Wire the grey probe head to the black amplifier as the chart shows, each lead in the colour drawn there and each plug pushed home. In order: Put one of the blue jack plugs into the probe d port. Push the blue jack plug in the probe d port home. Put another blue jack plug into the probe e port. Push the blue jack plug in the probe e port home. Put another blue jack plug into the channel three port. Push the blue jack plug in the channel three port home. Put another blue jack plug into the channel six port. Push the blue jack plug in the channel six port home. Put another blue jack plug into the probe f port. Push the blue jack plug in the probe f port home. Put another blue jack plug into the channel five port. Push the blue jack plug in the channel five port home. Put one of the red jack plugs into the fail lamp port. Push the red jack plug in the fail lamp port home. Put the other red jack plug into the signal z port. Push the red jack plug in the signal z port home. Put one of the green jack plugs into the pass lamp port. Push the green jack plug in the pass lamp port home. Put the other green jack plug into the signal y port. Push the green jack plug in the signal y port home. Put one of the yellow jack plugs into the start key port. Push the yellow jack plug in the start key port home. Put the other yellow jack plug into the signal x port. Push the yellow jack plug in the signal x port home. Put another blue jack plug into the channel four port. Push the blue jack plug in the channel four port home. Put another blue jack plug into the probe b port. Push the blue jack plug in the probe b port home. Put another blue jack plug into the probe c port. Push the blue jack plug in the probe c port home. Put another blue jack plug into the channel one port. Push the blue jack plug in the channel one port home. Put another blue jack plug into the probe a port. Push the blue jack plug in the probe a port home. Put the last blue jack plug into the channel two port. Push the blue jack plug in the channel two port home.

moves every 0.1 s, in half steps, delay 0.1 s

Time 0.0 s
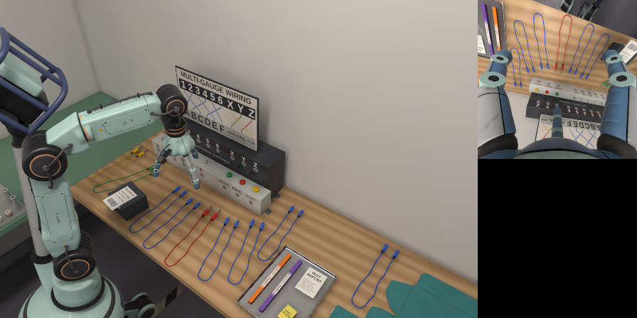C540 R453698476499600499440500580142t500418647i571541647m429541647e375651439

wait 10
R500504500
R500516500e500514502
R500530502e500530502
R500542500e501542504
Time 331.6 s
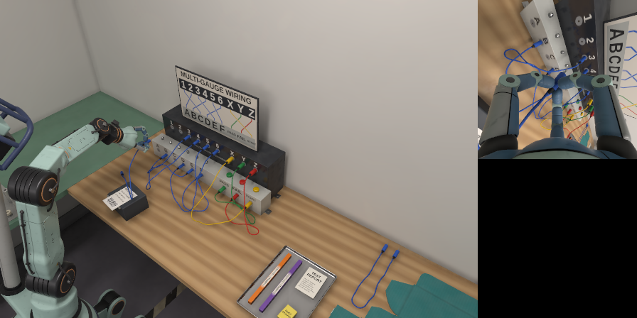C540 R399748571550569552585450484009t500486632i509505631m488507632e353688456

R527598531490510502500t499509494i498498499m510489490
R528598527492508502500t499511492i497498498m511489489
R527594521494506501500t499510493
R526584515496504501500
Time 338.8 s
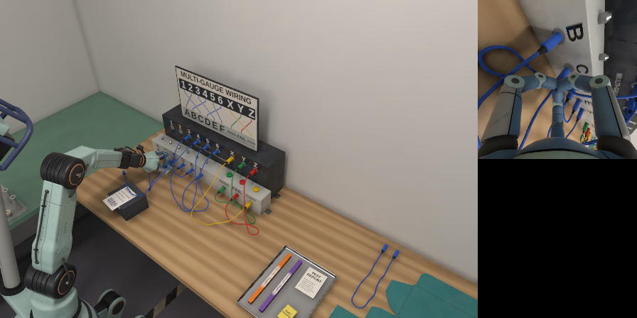C540 R414783581559560554579444476001t500491632i506503629m491506632e359697477

R511502512t500509494i493496495m512492491
R511504514
R513504514i492495495m514492490
R511502512
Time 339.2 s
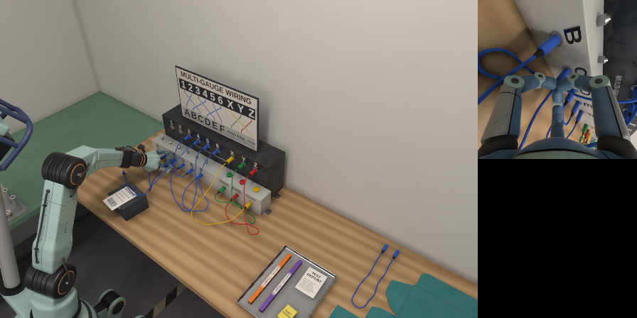C540 R415783583559560554579444476001t500491632i506503629m491505632e359698478

R511502512
R511502512
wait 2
R505502505
R500500502i492496495
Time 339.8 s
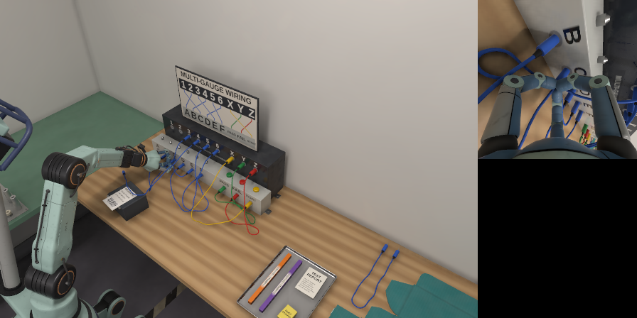C540 R415783583559560554579444476001t500491632i506503629m491505632e359698478

R498502500t500507495i496498497m510495492
Rt500499498i503502501m502499497
Rt500494500i507504503m496502500
Rt500493501i508505504m495503501
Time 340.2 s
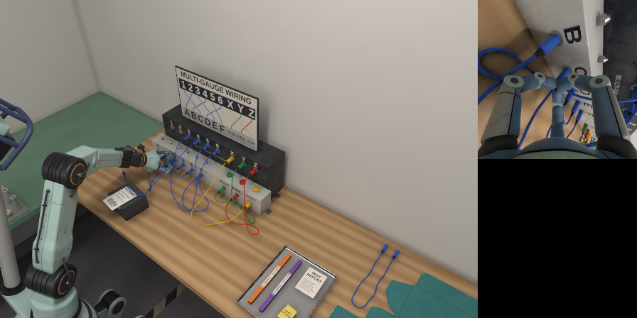C540 R415783583559560554579443476005t500489631i508504630m490506632e359698478

Rt500493502i506504503m495503501
Ri505503503
Rt500497500i502501500m499501500
R500498500t500496500i503501500m498501500
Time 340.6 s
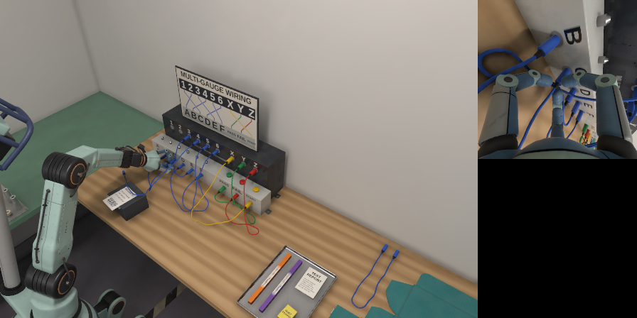C540 R415783583559560554579444476017t500482633i514508633m486508633e359698478

R495494495
R489486488t500497500
R482472481498496502500
R477456476498492502500t500501500
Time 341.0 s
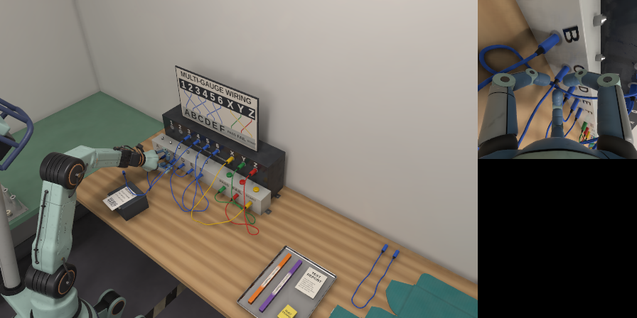C540 R412780580558561554580444477022t500479633i516509633m484509633e358696474

R469436468499488504500t500502500
R462428463497484507500t500503500
R465438469497482507500
R471456477497482505500
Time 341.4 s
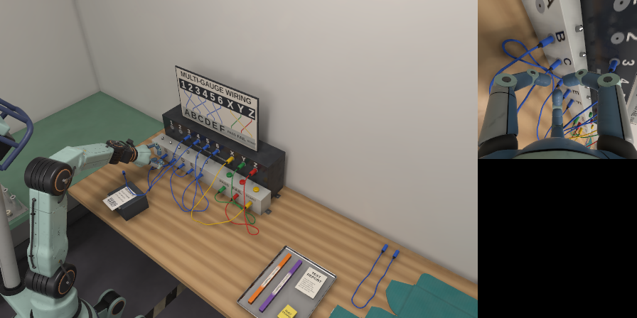C540 R405766574550563559583447487021t500481633i516509633m484509633e354689460

R474464481497484505500
R472466481497482507500
R470474482495478507500
R466480483493474508500
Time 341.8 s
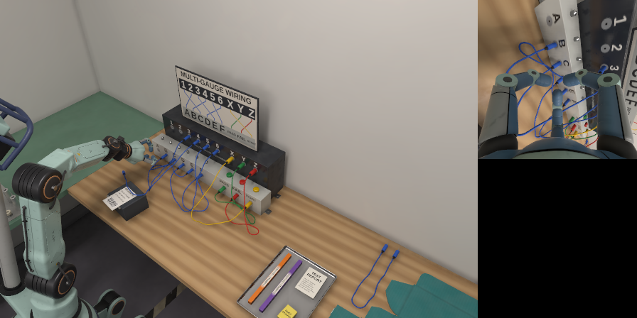C540 R398759570539567564587450500021t500482633i516509633m484509633e351687451

R466482485492472510500
R466482485494470509500
R467488489493470508500
R467492490491470506500
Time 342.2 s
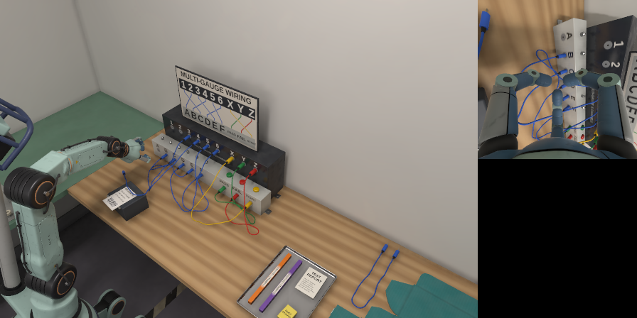C540 R391756566521572567587456521021t500482633i516509633m484509633e349686445

R468496494491470506500
R466498493489466506500
R456504493485456507500
R446512495483448506500
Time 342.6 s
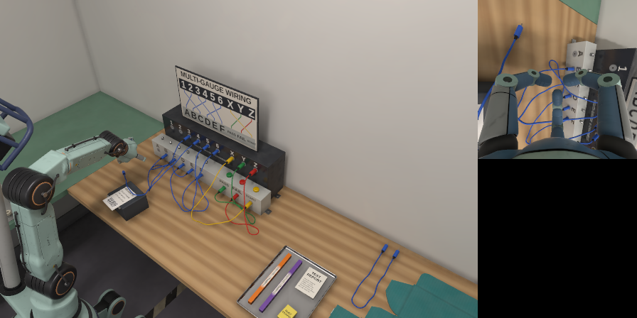C540 R382756564500578563580462547021t500482633i516509633m484509633e350686446

R441532500480444504500
R444552506480446502500
R456570515484456501500
R470580523488470500500
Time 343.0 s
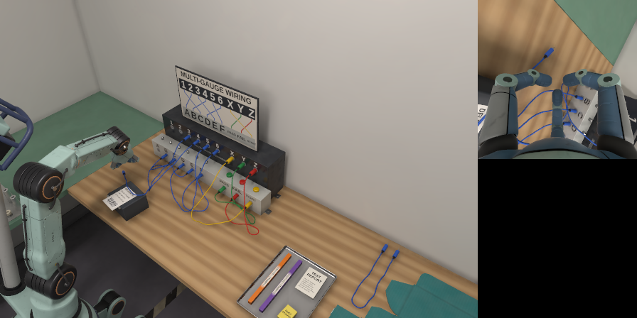C540 R369766565477585548557472577021t500482633i516509633m484509633e354688457

R482572520492482500500
R491552514496490501500
R495530507500494500500
hold
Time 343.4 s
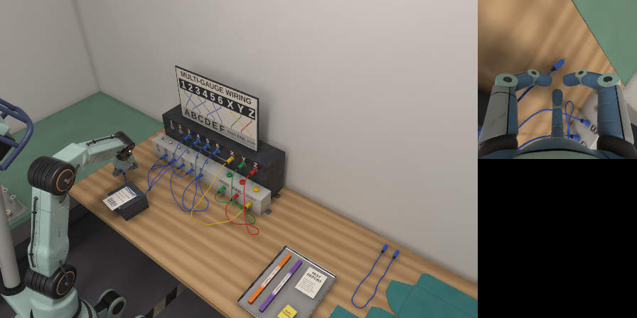C540 R367778568472587542549475584021t500482633i516509633m484509633e357691465

R500500500500500500500
hold
R498502502
R493508508495506497500
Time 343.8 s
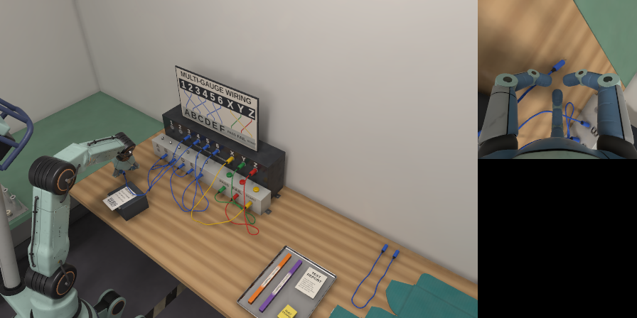C540 R366778568472587542549475584021t500482633i516509633m484509633e357692465

R489516515491512494500
R485524524486516493500
R481530526484518491500
R483532524484516491500
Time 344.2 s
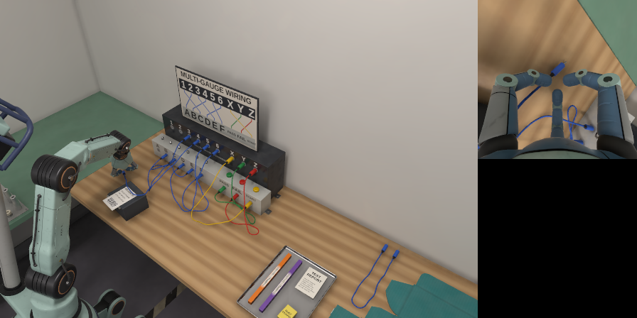C540 R364783573482592535556480580021t500482633i516509633m484509633e356694471

R488530519489512494500
R494528511495508497500
R498526502
R500522498500500500500
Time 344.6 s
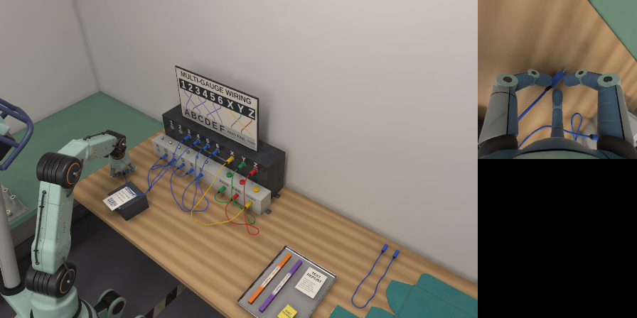C540 R362790575487594532561483578021t500482633i516509633m484509633e356696476

R500518500t500505500i495498500m504497500
R500510502
R500504500t500505500i495498500m504497500
R500504500i499500500
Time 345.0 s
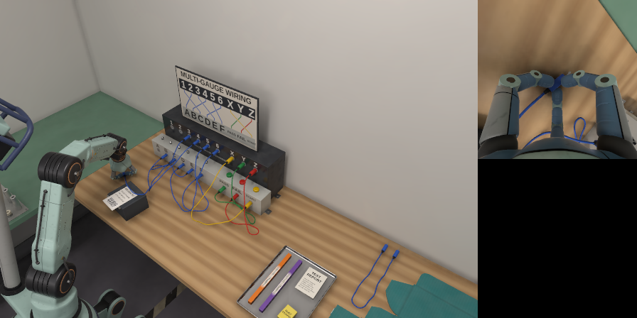C540 R362792575486594532560483578014t500486634i513507633m487507634e357697477

Rt500503497i496498497m505498496
R500506500t500505495i493496495m509495493
Rt500507494i491495494m511493491
Rt500506495i495497498m509493492
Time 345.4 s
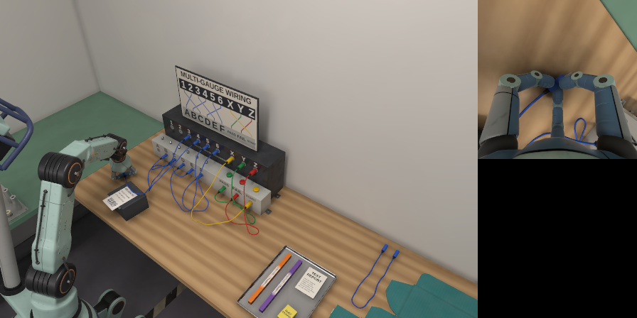C540 R362793575486594532560483578009t500486632i507504628m488509633e357697477

R500502500t500505497i502501503m506493494
Ri505503505m505492494
Rt500505496m505491494
R500498500t500506495i504503505m506490493
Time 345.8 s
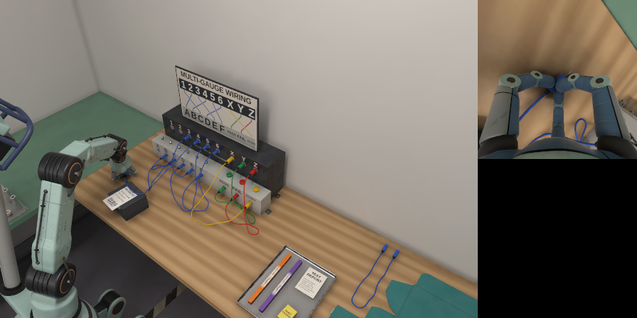C540 R362793575486594532560483578008t500486633i507504628m489509633e357697477

R500486500t500507495i502502504m507489492
R500474498
R502466498500502500500m507489492
R503462495
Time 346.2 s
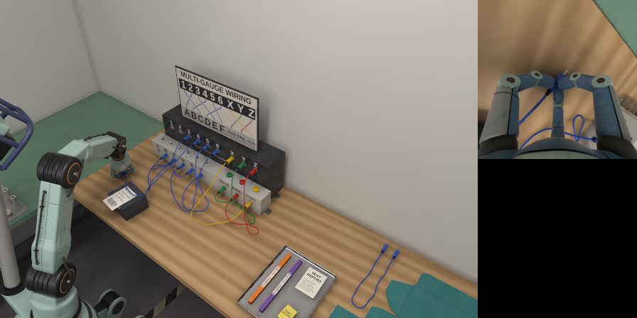C540 R362788575486594532561483577009t500486632i508505631m489508633e356696475

R505450487500504500500
R508434478502508502500
R510416471504512501500
R514408470504514501500
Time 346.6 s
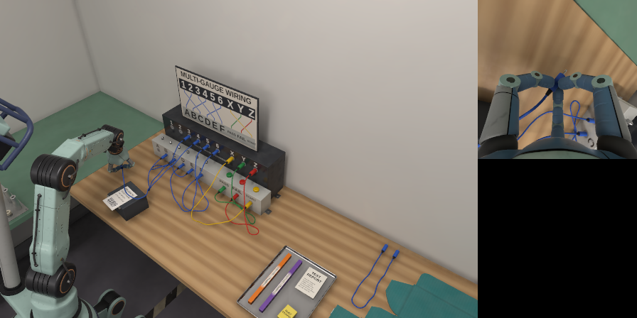C540 R364774571488593534565481573009t500486632i509505631m489508632e355692466

R520406477505516503500
R530408488507522503500t500508494i499499500m508488491
R547420509509532502500t500509493i497498499m509487490
R561436530513542501500i499499500m508488491
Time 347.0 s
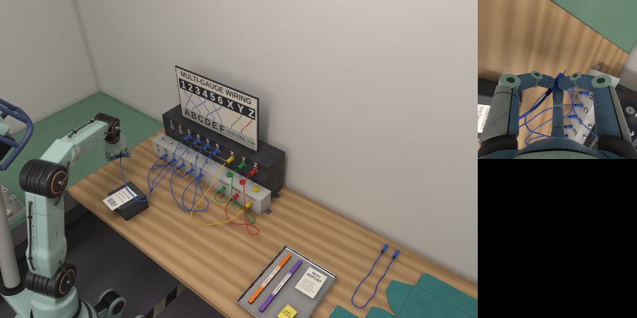C540 R371754569493591541578479560009t500486632i508505631m489508632e354689459

R569460549515546501500t500508494m507489491
R572476561515548501500i499499499m508488490
R572490571516548499500t500510492i497498498m509487489
R570498573515546495500m510487489
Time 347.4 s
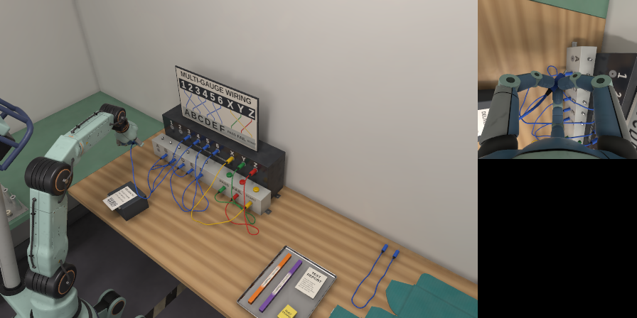C540 R387748581509586550593475526009t500486632i508505631m488508632e356692466

R570502573515546493500
R570504573515546493500i498499499
R566512572515544493500
R561522567512542491500
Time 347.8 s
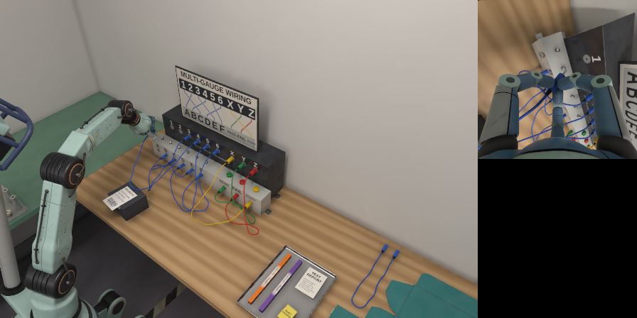C540 R403748597530580552595471492009t500486632i508505630m488508632e359699481

R543534550509530492500i499499500m509486488
R522540528507516494500
R509526512
R503512504t500509493i501500501m508488490
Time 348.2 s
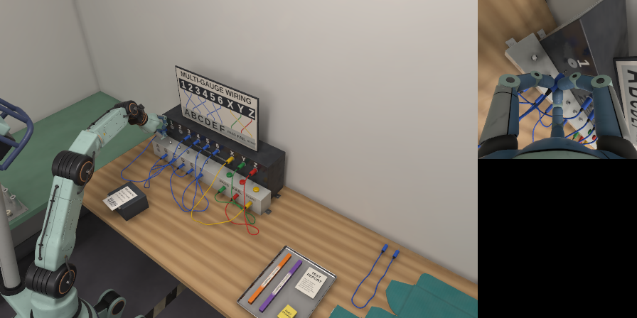C540 R409755604540577550592468476009t500486632i508505631m488507632e361705489

Rt500507494i502500501m507490492
Ri502500502
Rt500509494
hold
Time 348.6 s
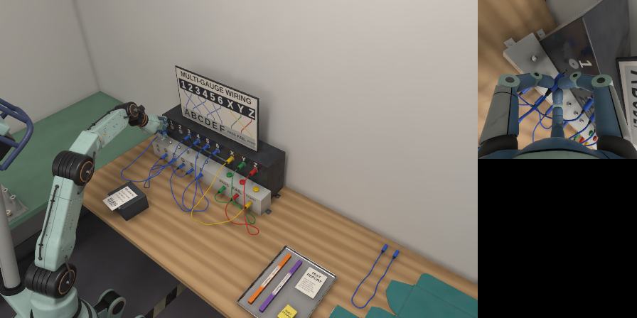C540 R409755604540577550592468476010t500486632i509505632m488507632e361705488

hold
R504500507502504500500
R507500513504510497500
R505500513504510497500
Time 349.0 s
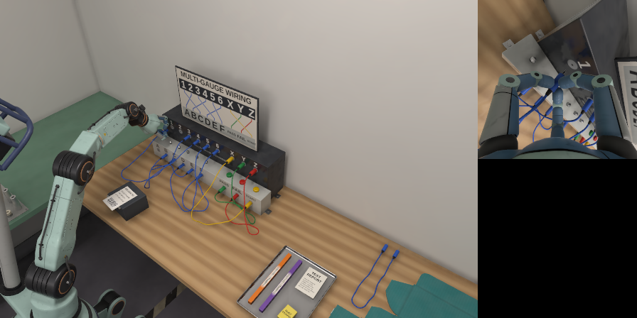C540 R410755606543575550590467472010t500486632i510505632m488508632e360706490

R504500509504508497500
R506500507
R508500509
R508500509
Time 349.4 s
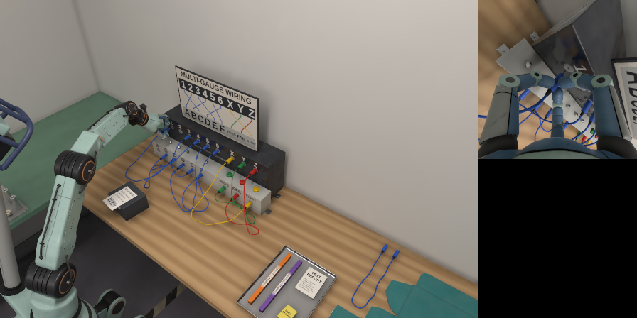C540 R411755608545574549589467469010t500486632i510505632m488507632e361708492

R506500507
R503500504
R502500502
R502500502505500495500
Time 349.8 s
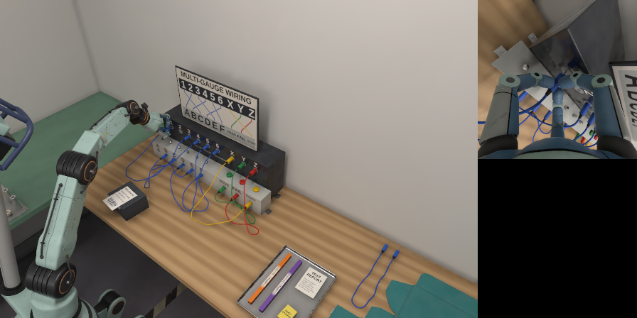C540 R412755608545574549589467469010t500486632i510505632m488507632e361709493

R503500504510500490500
R503500504516500487500
R503500504518500486500t500509493i492496492m510490491
R503500504516500488500t500510493i491495491m511490490
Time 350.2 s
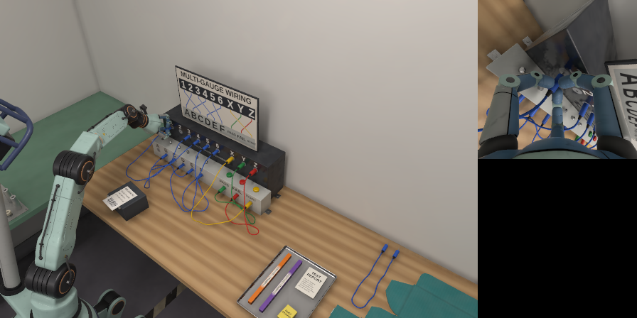C540 R413755609552565556586462465009t500486632i508504631m488507632e360705489

R503500504512500491500t500511492i493497494m511489490
R503500504507500494500t499510493i497499499
Ri499499501m511489490
hold
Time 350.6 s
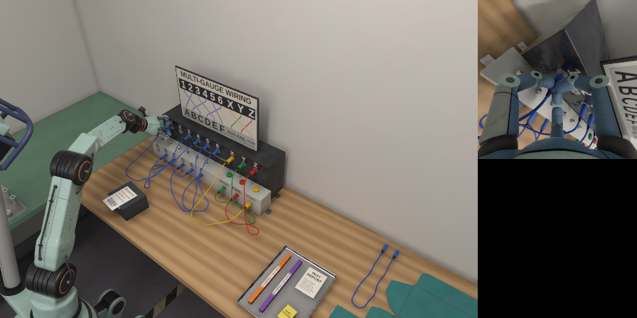C540 R413755610554559560584461463007t500486632i505503627m487506632e359704488

hold
R500500500
R498500500t500508494i500500501m509492492
Rt500503498m503497497
Rt500499500i501501500m499500500
Rt500496500i503502500m497502500
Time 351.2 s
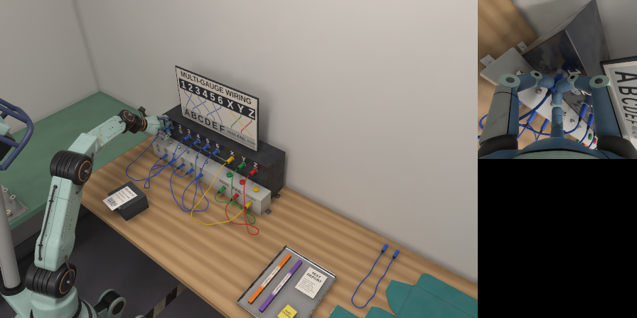C540 R413755610554559560584461463007t500486632i505503628m487507632e359704488

hold
hold
R500500498i504502502
R494502493498496500500i505503503
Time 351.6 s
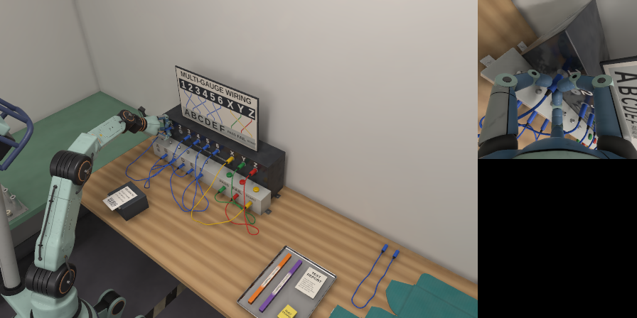C540 R413755610554559560584461463014t500482632i508505627m485508632e359704488

R489502486496492501500i506503504
R488506484496490501500
R490508484496492503500t500501500i503502502
R494508489
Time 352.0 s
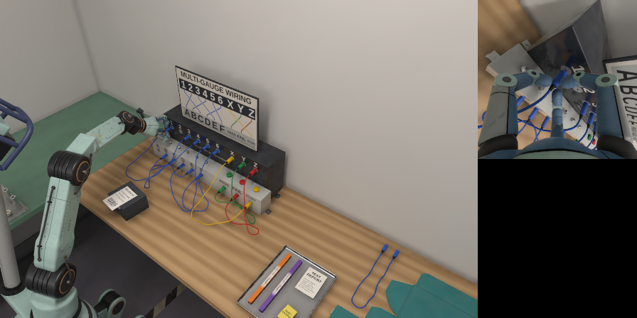C540 R411756607550561561586460468018t500482632i514508631m485508632e359701484

R497502496498498500500i501501501
hold
Rt500505500i496498501m504498500
hold
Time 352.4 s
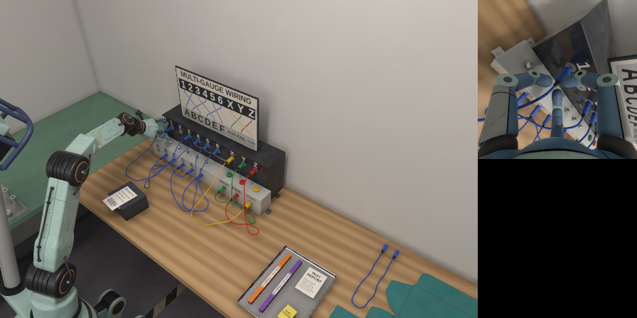C540 R410757606549562561587461470018t500483632i515509632m485508632e359701484

Ri496497500m504498500
Rt500504500i495497500m504498500
Rt500504500i499500500m504498500
Rt500504500m504498500
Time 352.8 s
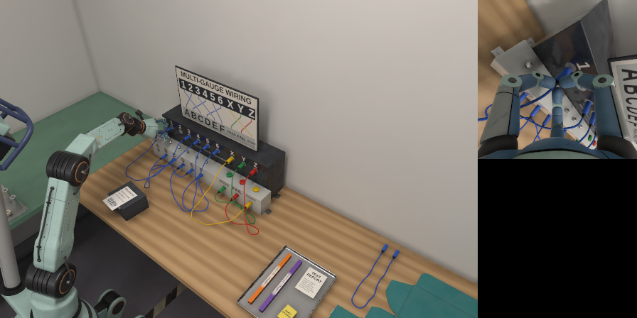C540 R410757606549562561587461470007t500489632i510506633m489506633e359701484

Rt500499500m505497500
Rt500502498i496497497m503498497
Rt500506496i490494494m508495493
Rt500508495i489493493m509495492
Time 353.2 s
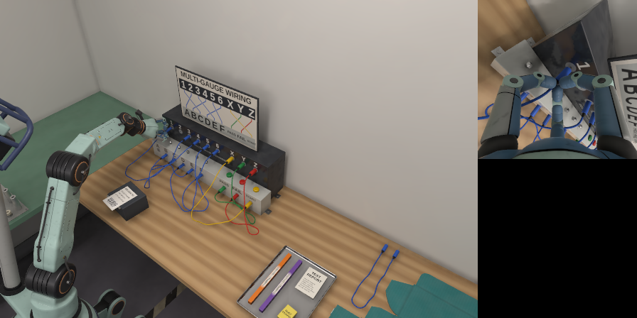C540 R410756606549562561587461470004t500490633i508505632m492505633e359701484

Rt500505497i496497497m506496495
Ri497498498
Rt500506496i496497497m508495494
R500496502t500507496i494497496m509494493
R502494502t500508495i494496495m510493492
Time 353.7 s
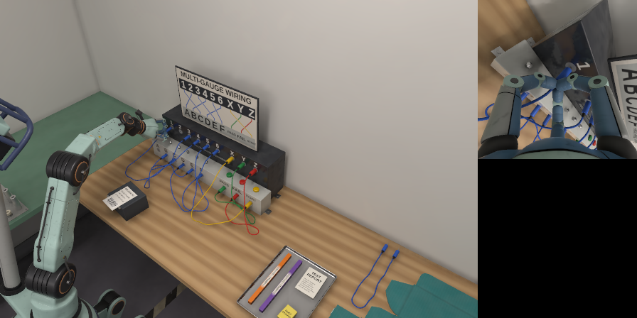C540 R410756606549562561587461470001t500490632i505503630m492506633e359701484

R505496505i493496495
R506498509t500509494i492495493m512492490
R508500511t500510493i491495492m513492489
R508500511i490494492m514491489
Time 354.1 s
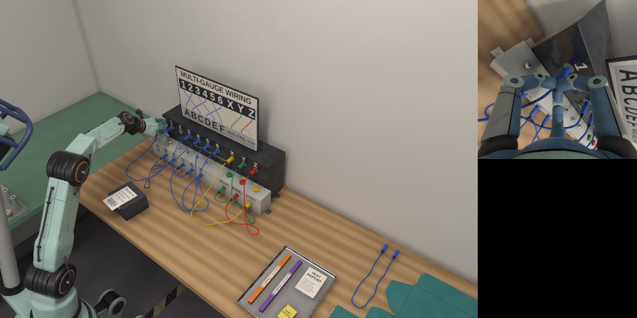C540 R410756606549562561587461470001t500490632i504503630m491506633e359702485

R511502512
R511502514
R513504516
R513504516
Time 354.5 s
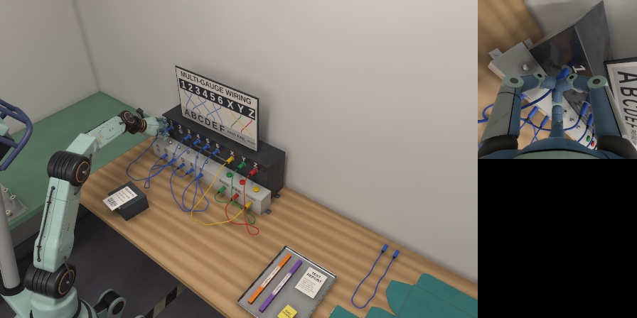C540 R411756608549562561587461470001t500490632i504502630m491505633e360703486

hold
hold
R508504511
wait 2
R503502505
R498500500i492495493m514493489
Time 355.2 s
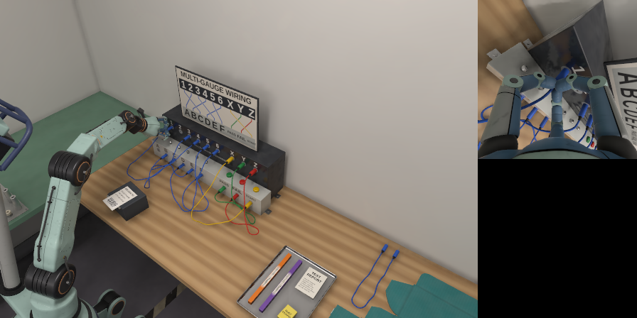C540 R412755608549562561587461470001t500490633i504502629m490505633e360703486

Rt500507495i496498496m510495492
Rt500500498i503502500m502499497
Rt500495500i509505503m496502499
Rt500494501i509505503m495503500
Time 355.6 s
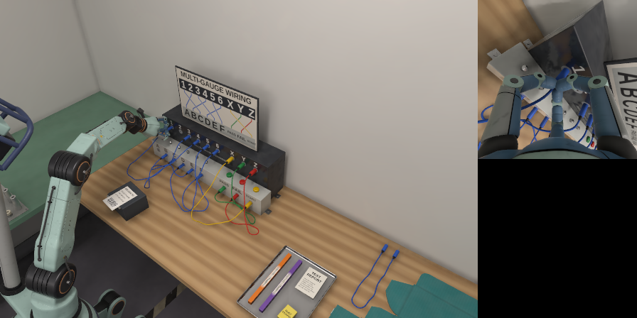C540 R411755608549562561587461470002t500490632i505503630m491505632e359702485

Rt500494501m495503500
Rt500498500
Rm499500500
R500498498t500498500i503502500m498501501
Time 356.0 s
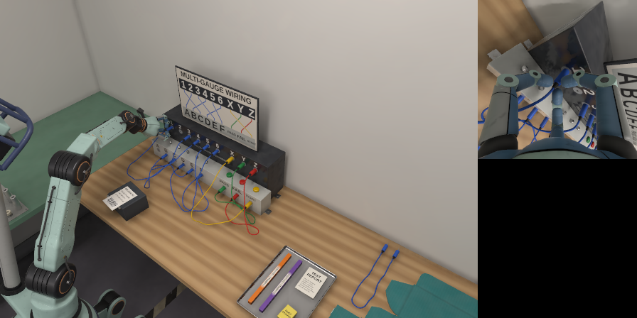C540 R411755608549562561587461470016t500484633i513508633m486508632e359702485

R494494493
R489488486i502501500m499501500
R483472475498500500500
R479460459
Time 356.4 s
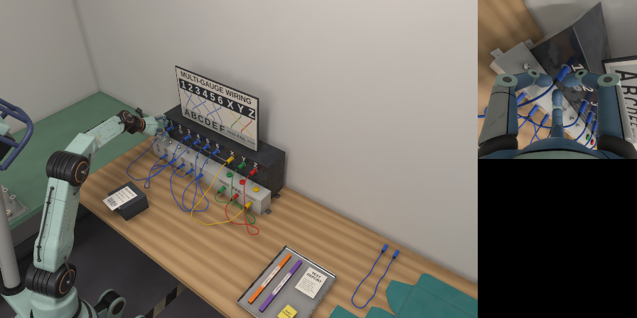C540 R409752605549562561587460470020t500482633i516509633m484509633e358700482

R484464434496500503500
R491474410495500505500
R501486398493500506500
R509498398491500506500
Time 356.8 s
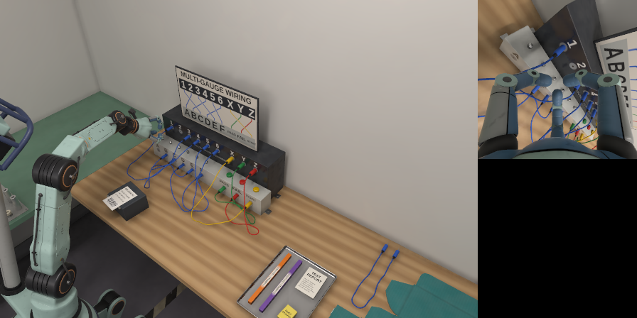C540 R407746587548565560588462471020t500482633i516509633m484509632e355692466

R514512399491500508500
R516526411491500508500
R516540450
R514546487
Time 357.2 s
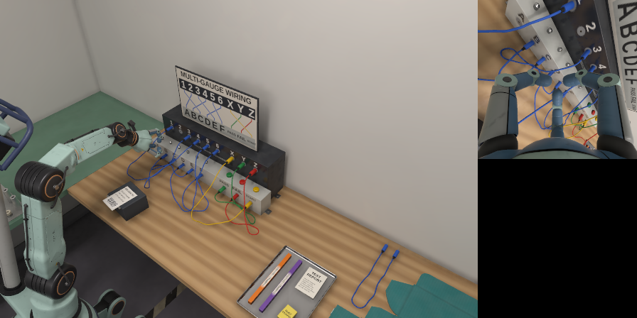C540 R410751569545569557590464473020t500482633i516509633m484509632e353688454

R507532505
R502510502
R500500500498500500500
R500500500
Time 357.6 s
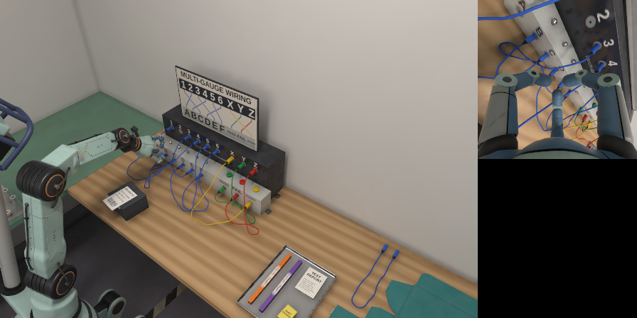C540 R411755570544570556590464474020t500482633i516509633m484509632e353688456

hold
hold
B500499500
B500497500
B500495500
